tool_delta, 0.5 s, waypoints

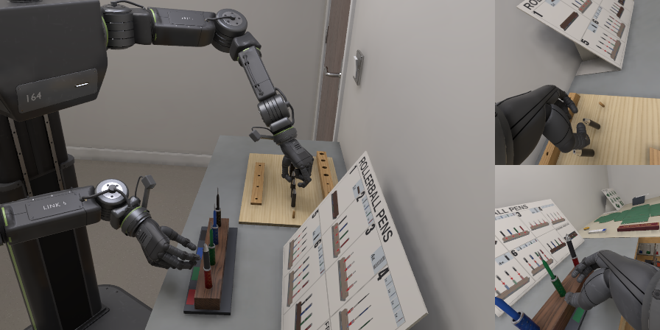R -100 543 648, 83 53 17, 20 0 -98, 26, tips 12 20 104, 20 59 105, 5 58 105, -9 34 56, -18 33 50. L 136 537 920, 0 100 0, -71 0 70, 11, tips 14 -23 90, 14 -56 92, 6 -36 62, -8 -34 55, -18 -32 50. Base. Camera 616, 1 46 89, 100 -2 0

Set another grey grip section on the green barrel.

R518501530500500500501t500500500m500500500r500500500l500500500 L501499537500500500501t500500501i500500500m500500499r500500500l500500500 B500500500
